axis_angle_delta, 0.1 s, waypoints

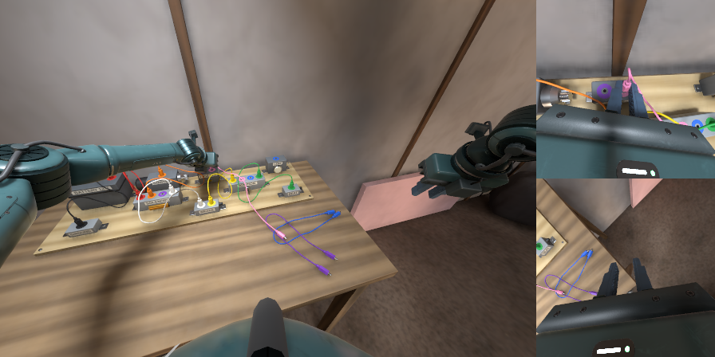R 436 -382 215, 42 -10 -90, -26 -97 -1, 26. L 733 239 96, 71 0 -70, -1 -100 0, 13. Base. Head 0 38. Camera 116 0 508, 79 0 -62, 0 -100 0

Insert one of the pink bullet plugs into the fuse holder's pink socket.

right position: 0.1 0.1 0.0; rotation: -0.41 -0.56 0.72 0.4
left position: 0.0 0.0 -0.2; rotation: 0.02 1.00 0.02 0.8; gripper: 0.0
base: 0.0 0.0 0.0
head: 0.7 -0.2
